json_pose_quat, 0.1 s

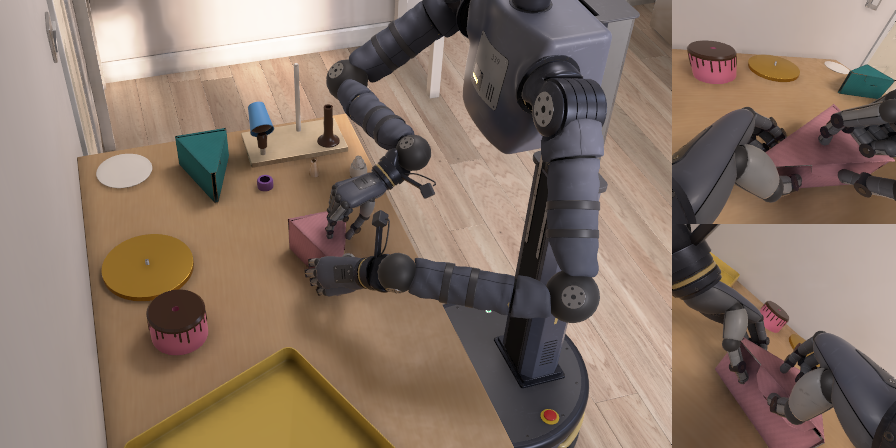R 450 78 938, 41 8 -91, 89 18 42, 18, tips 16 23 124, 15 69 125, 7 44 67, -10 41 59, -22 40 54. L 484 121 900, -11 -75 -65, -99 15 0, 36, tips 15 -18 124, 21 -71 125, 4 -67 125, -12 -60 121, -28 -65 109. Base. Camera 840 1375 2167, -21 -72 -66, -96 28 0
{"right": {"position": [0.450, 0.078, 0.938], "rotation": [0.136, 0.617, 0.757, 0.167], "gripper": 0.018, "thumb": [0.016, 0.023, 0.124], "index": [0.015, 0.069, 0.125], "middle": [0.007, 0.044, 0.067], "ring": [-0.010, 0.041, 0.059], "little": [-0.022, 0.040, 0.054]}, "left": {"position": [0.484, 0.121, 0.900], "rotation": [0.318, 0.592, -0.688, 0.274], "gripper": 0.036, "thumb": [0.015, -0.018, 0.124], "index": [0.021, -0.071, 0.125], "middle": [0.004, -0.067, 0.125], "ring": [-0.012, -0.060, 0.121], "little": [-0.028, -0.065, 0.109]}, "base": [0.000, 0.000, 0.000]}

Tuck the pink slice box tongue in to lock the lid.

{"right": {"position": [0.449, 0.076, 0.935], "rotation": [0.137, 0.617, 0.756, 0.171], "gripper": 0.017, "thumb": [0.015, 0.023, 0.124], "index": [0.015, 0.068, 0.125], "middle": [0.007, 0.044, 0.068], "ring": [-0.010, 0.041, 0.060], "little": [-0.021, 0.041, 0.054]}, "left": {"position": [0.484, 0.121, 0.899], "gripper": 0.021, "thumb": [0.017, -0.037, 0.120], "index": [0.021, -0.057, 0.122], "middle": [0.004, -0.062, 0.123], "ring": [-0.012, -0.059, 0.120], "little": [-0.027, -0.065, 0.109]}}
